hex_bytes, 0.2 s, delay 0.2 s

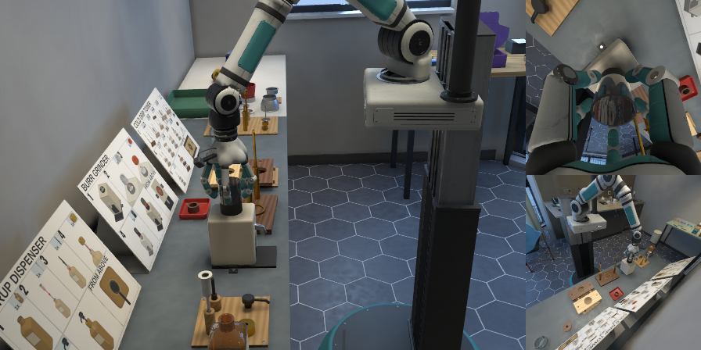R -114 653 1290, 0 100 0, 8 0 100, 67, tips 0 -42 146, 40 -13 146, 25 33 146, -24 33 146, -39 -12 146. Base. Camera 864, -2 43 90, 100 4 0

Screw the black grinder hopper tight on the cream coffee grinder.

7F08046B781B8398006AF8007AB80184B7EE80182A8498017CC8418017B27E3801800800800
